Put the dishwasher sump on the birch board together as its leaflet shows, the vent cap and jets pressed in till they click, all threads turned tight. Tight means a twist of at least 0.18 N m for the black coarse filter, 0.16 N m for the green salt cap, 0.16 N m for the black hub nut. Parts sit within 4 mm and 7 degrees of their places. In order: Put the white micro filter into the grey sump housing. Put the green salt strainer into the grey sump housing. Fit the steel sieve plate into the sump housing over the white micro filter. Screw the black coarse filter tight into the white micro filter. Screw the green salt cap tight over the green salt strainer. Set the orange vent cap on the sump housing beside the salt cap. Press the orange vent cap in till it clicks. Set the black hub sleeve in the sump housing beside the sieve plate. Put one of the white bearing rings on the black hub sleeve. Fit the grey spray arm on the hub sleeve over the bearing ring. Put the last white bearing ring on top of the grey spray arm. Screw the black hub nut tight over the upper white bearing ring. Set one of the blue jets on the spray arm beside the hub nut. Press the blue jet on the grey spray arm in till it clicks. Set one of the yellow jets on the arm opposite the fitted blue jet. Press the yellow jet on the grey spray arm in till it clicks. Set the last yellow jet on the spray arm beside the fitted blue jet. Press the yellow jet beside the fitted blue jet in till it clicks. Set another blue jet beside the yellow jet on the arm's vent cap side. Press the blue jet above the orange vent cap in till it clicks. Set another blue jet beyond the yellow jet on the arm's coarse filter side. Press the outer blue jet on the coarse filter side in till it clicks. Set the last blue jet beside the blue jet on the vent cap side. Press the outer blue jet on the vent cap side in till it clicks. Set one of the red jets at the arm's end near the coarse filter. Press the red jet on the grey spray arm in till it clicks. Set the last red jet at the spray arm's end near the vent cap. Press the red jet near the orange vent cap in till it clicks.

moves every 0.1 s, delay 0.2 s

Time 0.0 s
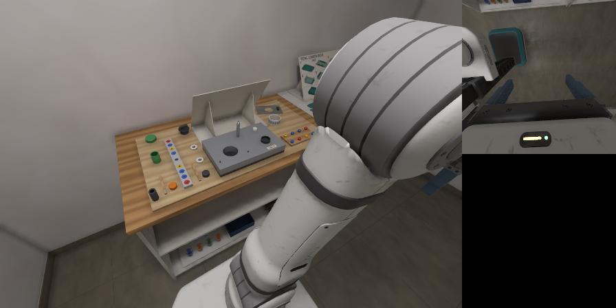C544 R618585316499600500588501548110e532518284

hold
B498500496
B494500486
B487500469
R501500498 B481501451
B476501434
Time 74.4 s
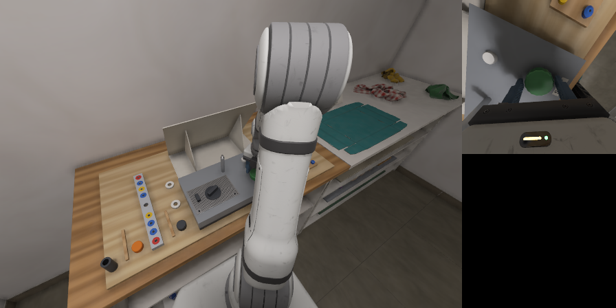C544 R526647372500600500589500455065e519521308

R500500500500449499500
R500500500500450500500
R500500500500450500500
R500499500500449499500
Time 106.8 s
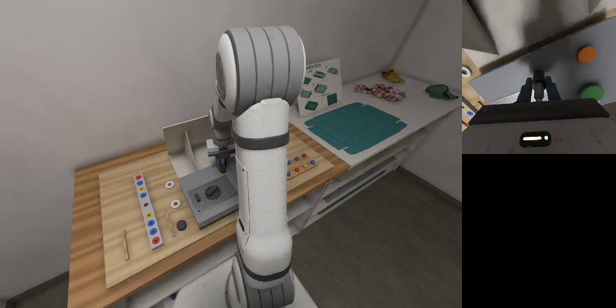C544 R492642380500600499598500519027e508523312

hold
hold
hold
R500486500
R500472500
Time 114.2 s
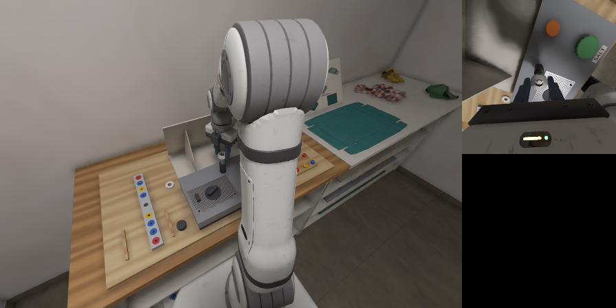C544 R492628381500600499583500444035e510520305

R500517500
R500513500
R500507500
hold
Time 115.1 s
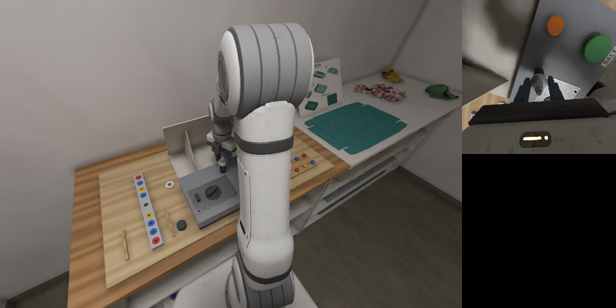C544 R492636380500600499583500444035e509521309

hold
hold
hold
R499485500
R498471499500499500508
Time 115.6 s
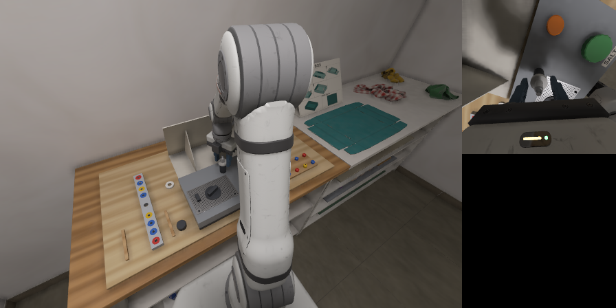C544 R492637380500600499583500444046e509522309

R492465495500496500500
R484469491500493500500
R472483487500488500500
R462498483500484500500
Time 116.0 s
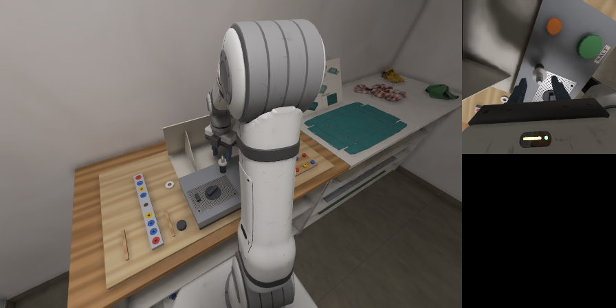C544 R489625379500600500585500448054e510519301

R457512480500481500500
R456519479500481500500
R456522479500481500500
R455523480500480500500
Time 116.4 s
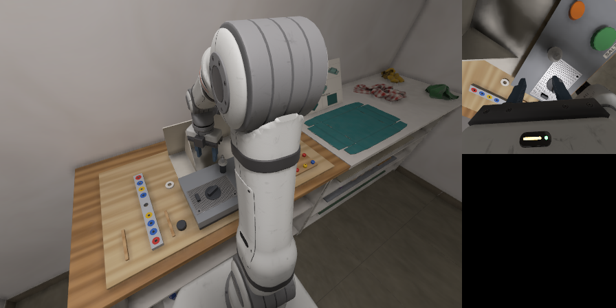C544 R473626372500600500595500470054e505519300

R455523479500480501500
R456523479500481501500
R456522479500481501500
R455522479500481501500
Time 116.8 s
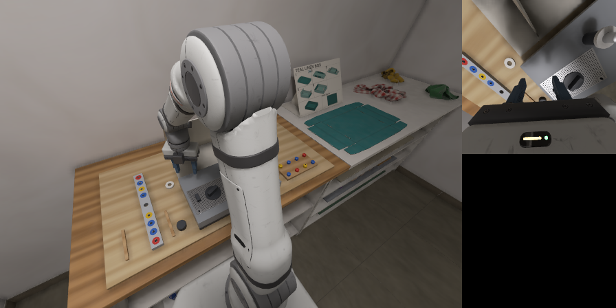C544 R457634364501600500600499495054e499521302

R455523479500481501500
R456522479499481500500
R459521481499482500500
R463519483500484501500
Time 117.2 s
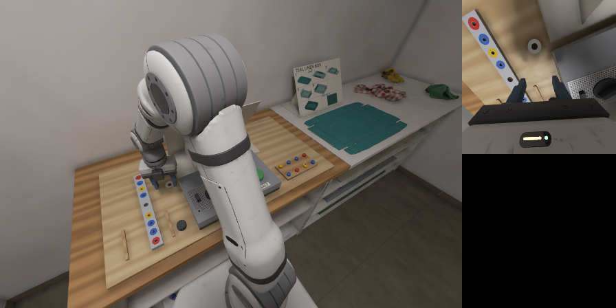C544 R435645354500600500596500527054e484526307

R473513487500488501500
R484508492500492501500
R491504496500496501500
R495502498500498500500
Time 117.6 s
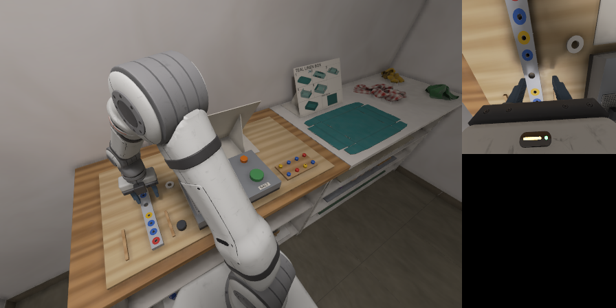C544 R422652348500600500589500546054e476529308

R497501499500499500500
R498501499
hold
hold
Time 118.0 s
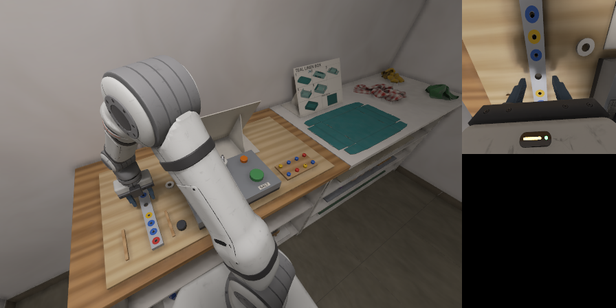C544 R419653347500600500587500550054e474530308

hold
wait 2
R500509500
R501518500
R500521500
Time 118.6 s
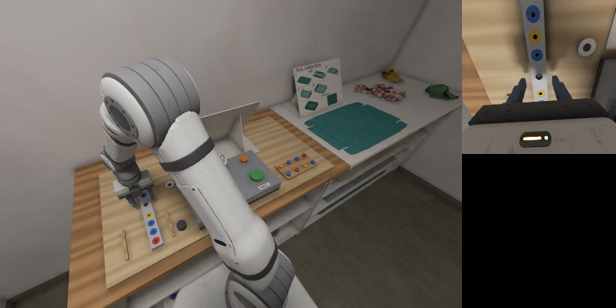C544 R419653347500600500587500550054e473531308

R500518500500499500472
R500510500
R500504500500500500500
hold
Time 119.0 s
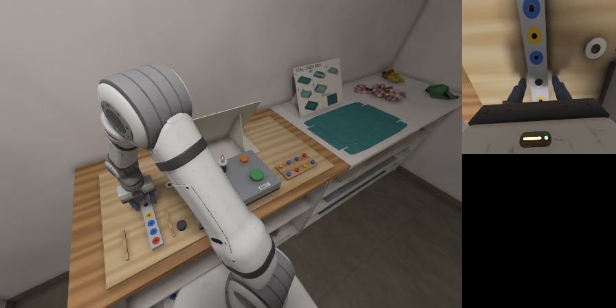C544 R419662346500600500586500550054e470534311

hold
hold
hold
hold
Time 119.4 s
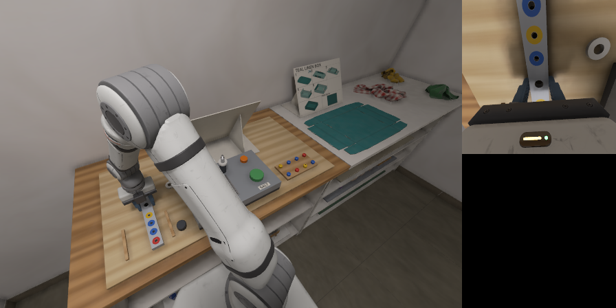C544 R419662347500600500587500550038e469534311

R501488500
R503477501500499500500
R511473505500494500500
R520475509500489500500
R528476514500486500500
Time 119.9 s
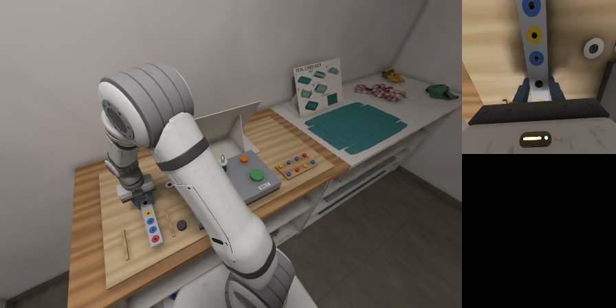C544 R420656347500600500586500552038e474531309

R533476516500483500500
R535476516500481499500
R535476516501481499500
R536477516501482499500
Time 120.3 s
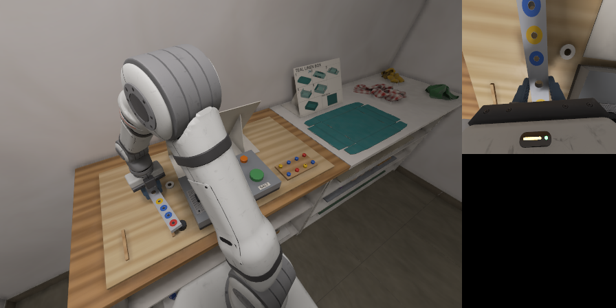C544 R432646353499600499571501570038e486525306

R536476517500482499500
R535476517500481499500
R535476516500481500500
R536476516501481500500
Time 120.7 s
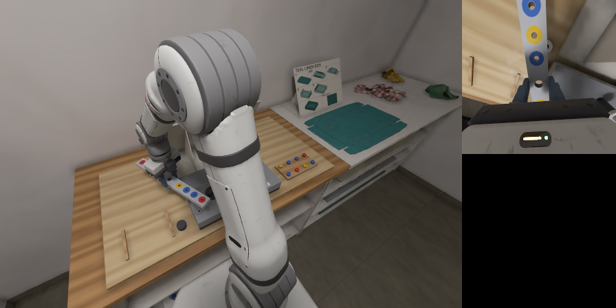C544 R448636360500600499549501587038e497521302

R536476517501481499500
R535476517500482499500
R534476516500482499500
R535477516500481499500
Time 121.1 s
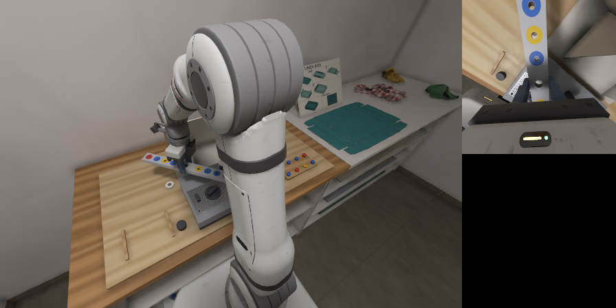C544 R463625367500600500522500597038e505519298

R535477516501481499500
R535478516501481500500
R533480515500481500500
R529488514500482499500
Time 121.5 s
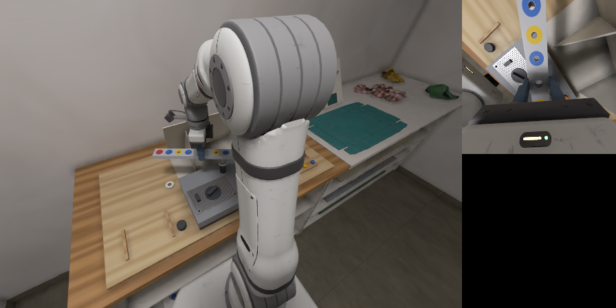C544 R476617373500600500498500600038e509518296

R523499511500482499500
R516510508500483499500
R511516505500484500500
R506516503501488500500
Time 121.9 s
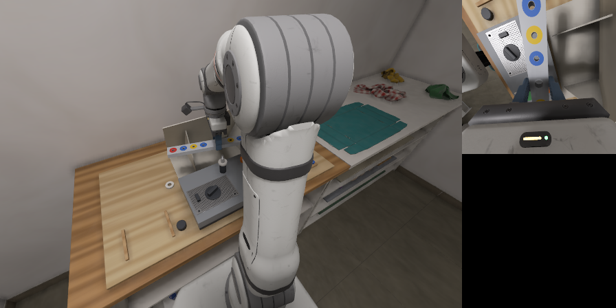C544 R489612379500600499470500596038e511518296

R502512501501493500500
R500508500500496500500
R500505500
R500503500500499500500
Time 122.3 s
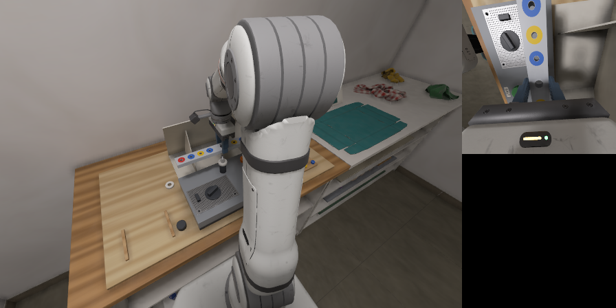C544 R492618380500600500454500589038e511519299

hold
R500500500
hold
hold
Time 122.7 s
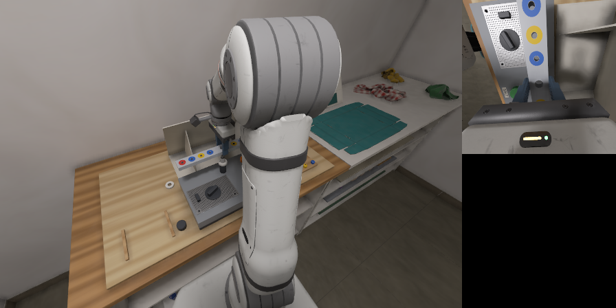C544 R492620380500600500452500587038e511519300

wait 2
R500507499500499500500
R500515498499499500500
R500516499
R500512500
R500510500
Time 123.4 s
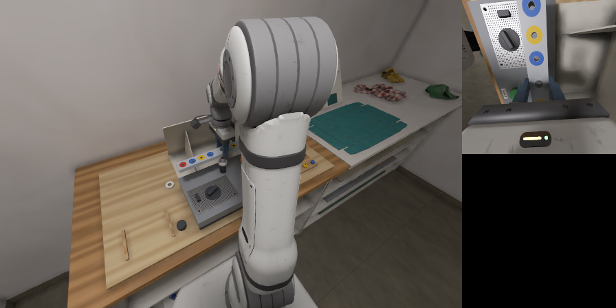C544 R492624380500600499451501587038e510519302

R500510499
R500513500
R500515500
R501515499
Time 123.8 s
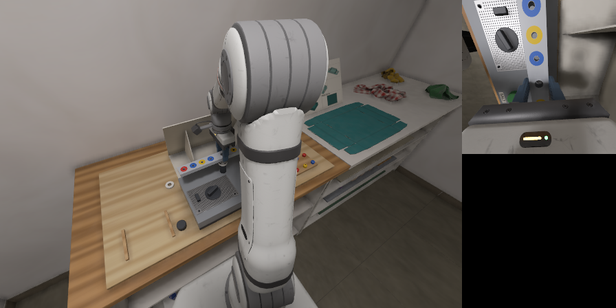C544 R492628380500600499451501587038e510520304

R501511499
R500506499
hold
hold
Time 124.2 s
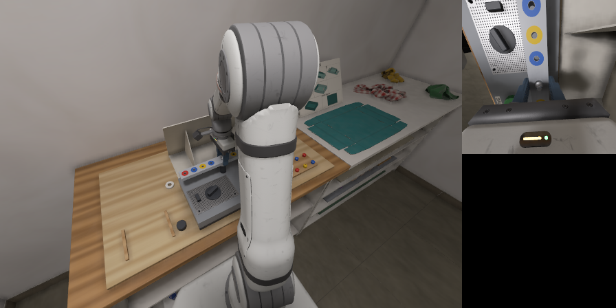C544 R492634380500600499451500587038e509521307

R501501499500500500511
hold
hold
hold
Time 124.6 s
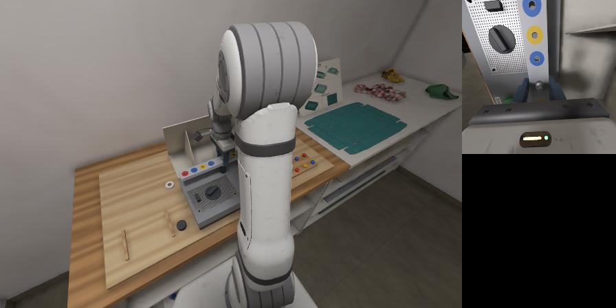C544 R492635380500600499451501587045e509521307

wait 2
R499488500
R498478499500500500503
R492477492
R484482485501500499500
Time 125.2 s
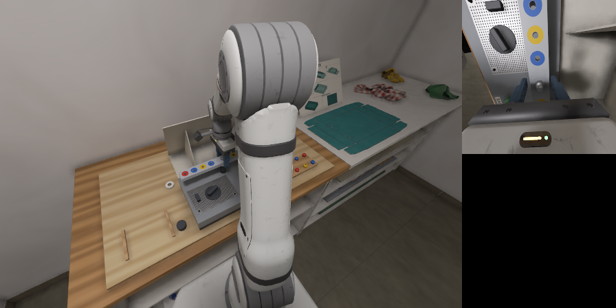C544 R492633380500600499451501587049e509521306

R474482476502500497500
R467479470502500496500
R462480469502500495500
R458485473503500494500
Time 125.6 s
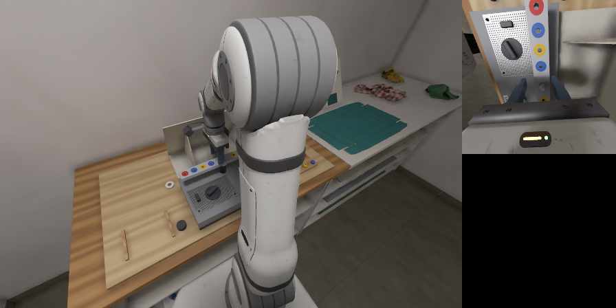C544 R485624374502600501451500587052e509518297

R453493482504500493500
R450501492505500491500
R450511504506500489500
R453519512506500489500
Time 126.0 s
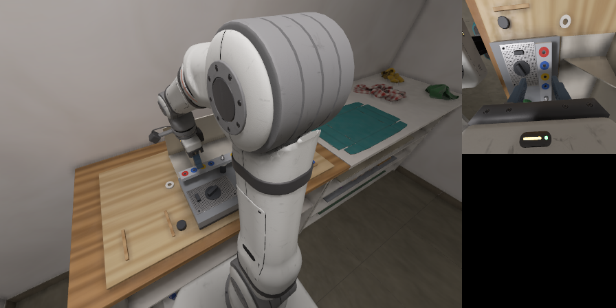C544 R467617363512599506451500587052e507518291

R457527515505500491500
R462533515504500493500
R469540514
R477545512500499501500
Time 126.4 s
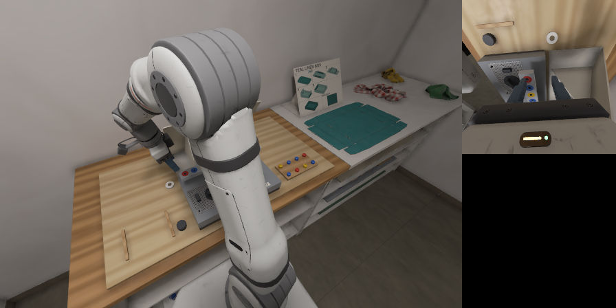C544 R445627367529595515451501587052e485525306

R487546508498499505500
R494542505497500507500
R498531503498500506500
R500519502498500504500
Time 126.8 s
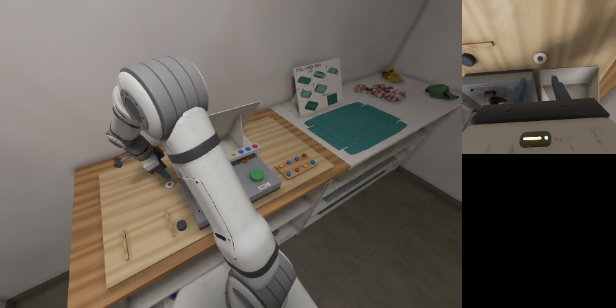C544 R437643371528595515451501587052e476532313

R500510501499500503500
R500506501
R500503500500500501500
R500502500
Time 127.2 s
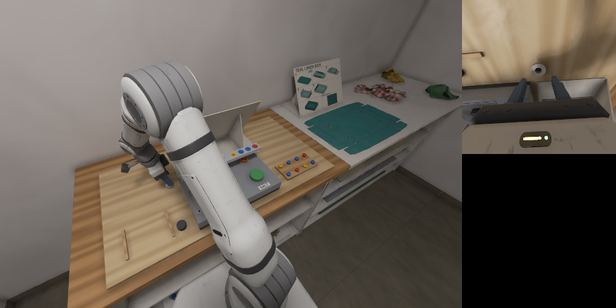C544 R436653373522597512451500587052e474535318

hold
hold
hold
hold
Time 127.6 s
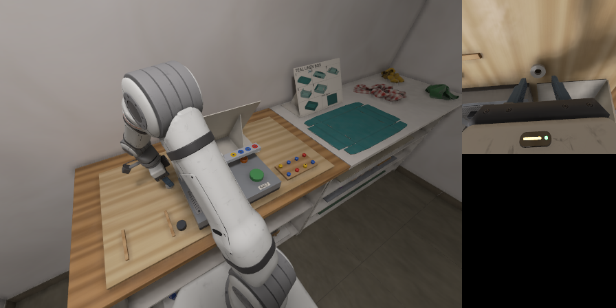C544 R436654373521597512451500587052e474535318

hold
R500508499499500500500
R501516499
R501518499
R500514499500499500477
R500508499
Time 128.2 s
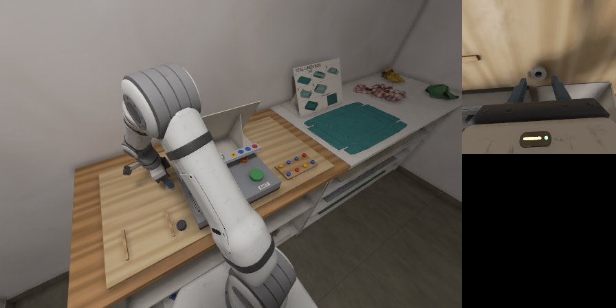C544 R436659372521597511451501587052e472537320

R500503500
hold
hold
hold
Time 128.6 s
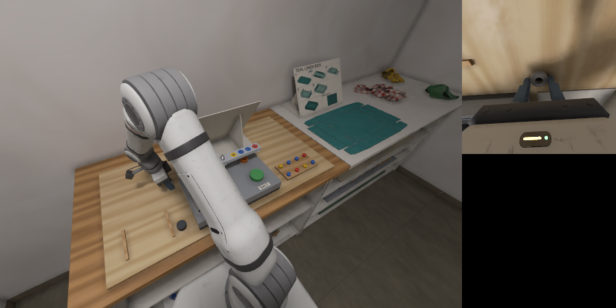C544 R436662372521597512450501587035e471538321

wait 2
R501487499
R502472497
R505459491
R508453486
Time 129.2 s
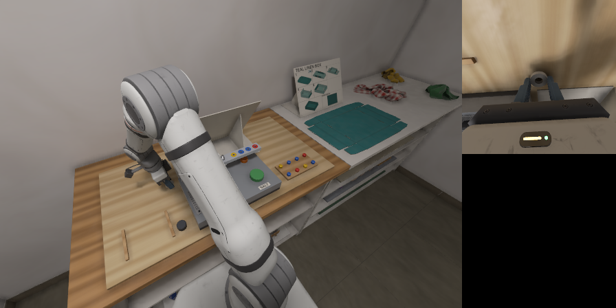C544 R437656372521597512450501587034e473535318

R510450485
R513451486
R520456491
R528463497
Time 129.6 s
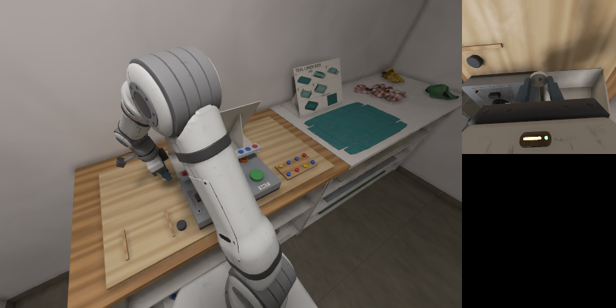C544 R440638367521597512450500587034e481528310

R538475506
R546487514
R549495519
R550499520
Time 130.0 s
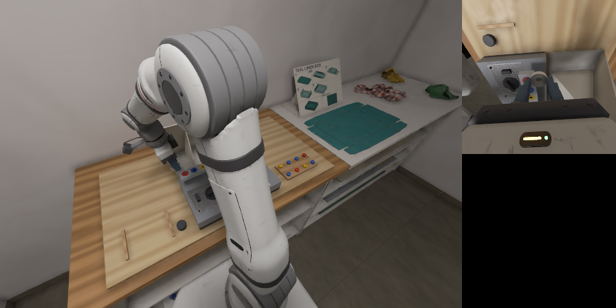C544 R456624368521597511450501587034e497521300

R550498520501501499500
R550495519
R546492516
R540492513
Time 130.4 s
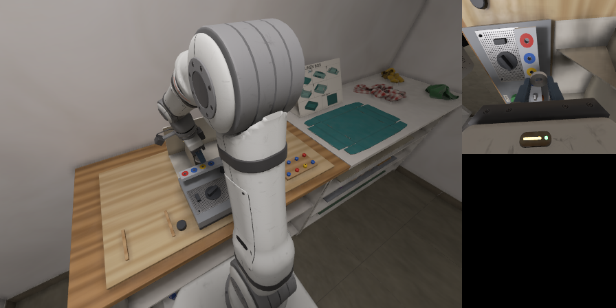C544 R478623376521597511451500587034e504519299

R528493509
R518494506
R510496503
R506498502
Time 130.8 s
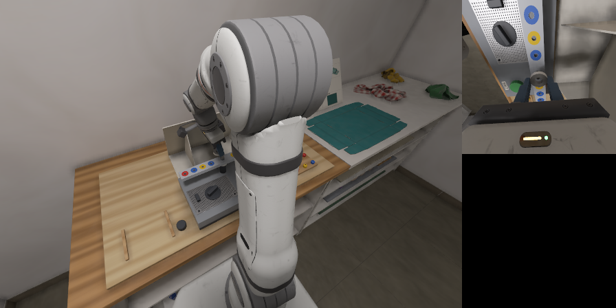C544 R491620380521597512451500587034e508519297

R503499501
R502499501
hold
hold
